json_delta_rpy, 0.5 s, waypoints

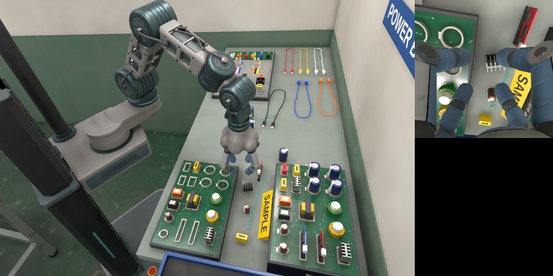R 301 -408 901, -1 0 -100, -3 -100 0, 49, tips 0 -34 158, 34 0 157, 0 34 158, -34 0 158. Base. Camera -81 -801 1531, 42 60 -68, 75 -65 -12

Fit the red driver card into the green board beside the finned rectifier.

{"arm": {"position": {"x": 72.3, "y": -18.8, "z": -21.3}, "rotation": {"roll": -0.3, "pitch": -0.6, "yaw": -13.4}, "grip": 0.31, "thumb": {"thumb_x": 0.0, "thumb_y": -0.3, "thumb_z": 0.1}, "middle": {"middle_x": 0.0, "middle_y": 1.0, "middle_z": 0.0}, "ring": {"ring_x": 0.0, "ring_y": 0.0, "ring_z": 0.4}}}
